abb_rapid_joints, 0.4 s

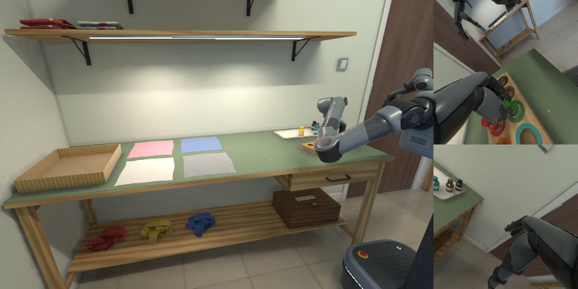R joints 29 61 -8 133 55 -100 48, 520 -249 205, 0 0 -100, 100 0 0, 96, tips 17 -13 122, 29 106 123, 6 107 125, -18 107 121. L joints 9 57 -2 135 90 -85 -28, 423 191 77, -1 0 -100, -21 98 0, 13, tips 17 -31 124, 25 -60 125, 6 -62 124, -14 -43 57. Torso joints 530. Base. Camera -601 1061 489, 92 -16 -36, -17 -98 -2
T_ROB_R: MoveAbsJ [29.3,61.2,-7.7,133.1,55.4,-99.8,48.2], vmax, fine, tool0;
T_ROB_R: g_MoveTo 96.0;
T_ROB_R: Set_thumb [16.8,-12.6,122.0];
T_ROB_R: Set_index [29.1,106.0,123.5];
T_ROB_R: Set_middle [5.6,106.9,124.6];
T_ROB_R: Set_ring [-18.0,106.8,121.1];
T_ROB_L: MoveAbsJ [8.7,57.3,-2.2,134.8,89.5,-85.1,-28.2], vmax, fine, tool0;
T_ROB_L: g_MoveTo 13.4;
T_ROB_L: Set_thumb [17.2,-31.0,123.5];
T_ROB_L: Set_index [24.7,-59.8,124.7];
T_ROB_L: Set_middle [5.6,-62.0,124.0];
T_ROB_L: Set_ring [-13.6,-42.9,56.6];
Set_torso [530.2];
Set_base [0.0,0.0,0.0];

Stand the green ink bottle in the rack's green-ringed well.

T_ROB_L: MoveAbsJ [8.7,57.3,-2.2,134.8,89.5,-85.1,-28.1], vmax, fine, tool0;
T_ROB_L: g_MoveTo 11.7;
T_ROB_L: Set_thumb [17.2,-29.9,123.5];
T_ROB_L: Set_index [24.7,-60.8,124.7];
T_ROB_L: Set_middle [5.6,-63.1,124.0];
T_ROB_L: Set_ring [-13.5,-43.0,56.6];
